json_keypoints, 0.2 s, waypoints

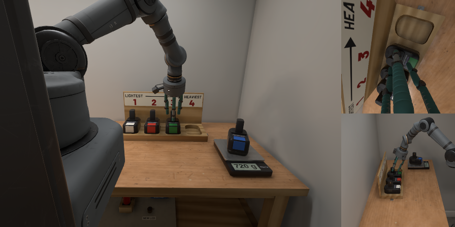R 640 -209 119, 38 -1 -92, -47 -86 -18, 54. Base. Camera -136 -176 363, 95 -2 -30, -2 -100 2
{"arm": {"points": [594.7, -207.8, 229.9, 657.6, -177.3, 125.6, 623.1, -241.0, 112.2]}, "base": [0.0, 0.0, 0.000]}

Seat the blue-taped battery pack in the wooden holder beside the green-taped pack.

{"arm": {"points": [593.7, -209.0, 249.4, 656.5, -178.4, 145.1, 622.0, -242.1, 131.7]}, "base": [0.0, 0.1, 0.000]}
